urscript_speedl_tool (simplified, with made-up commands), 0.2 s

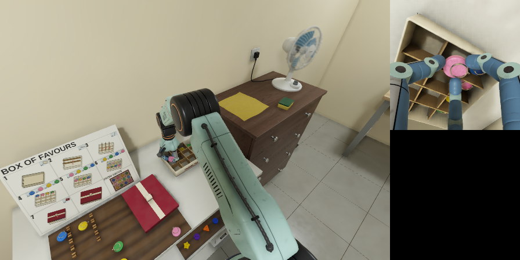R -122 719 615, 0 100 0, -61 0 79, 30, tips 0 -23 147, 21 12 147, -20 12 147. Base. Camera 779, 0 65 76, 100 0 0

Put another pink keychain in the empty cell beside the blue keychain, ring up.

speedl(in_tool([0.000, 0.000, 0.000, 0.00, 0.00, 0.00]), a=5)
rq_move(189)
set_thumb([0.000, -0.023, 0.002])
set_index([0.020, 0.013, 0.001])
set_middle([-0.023, 0.010, 0.001])
set_base([0.000, 0.000, 0.00])
